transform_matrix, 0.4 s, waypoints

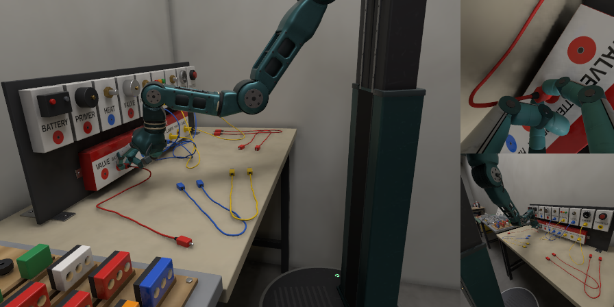R 644 54 60, 69 -20 -69, 66 -19 72, 23, tips 0 27 114, 14 8 151, -14 8 151. Base. Camera 310 963 372, 3 -95 -30, -100 -1 -5
matrix: 0.278 0.664 0.694 0.644 0.961 -0.195 -0.198 0.054 0.003 0.721 -0.692 0.060; gripper: 0.023; thumb: 0.000 0.027 0.114; index: 0.014 0.008 0.151; middle: -0.014 0.008 0.151
base: 0.000 0.000 0.000

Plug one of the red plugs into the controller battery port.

matrix: 0.277 0.666 0.693 0.643 0.961 -0.194 -0.198 0.055 0.003 0.720 -0.694 0.060; gripper: 0.037; thumb: 0.000 0.027 0.113; index: 0.024 0.014 0.150; middle: -0.024 0.014 0.150
base: 0.000 0.000 0.001
